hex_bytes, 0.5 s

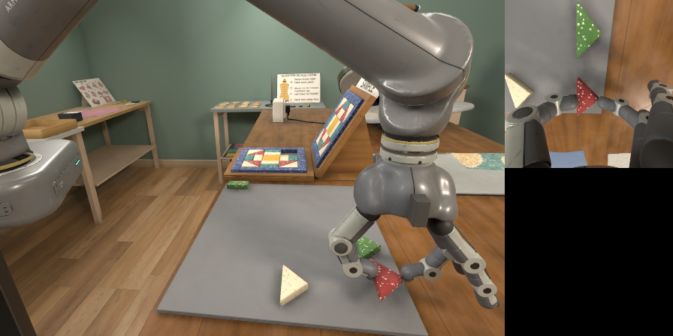R 182 297 329, 2 100 0, 99 -2 -16, 31, tips 0 -29 158, 30 107 170, 0 24 160, -30 107 170. Base. Camera 340, -1 36 93, 100 4 0

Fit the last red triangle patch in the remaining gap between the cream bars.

AFD6D66BD8067EBB30E5C8008008008008038008008008008007E481B800800800
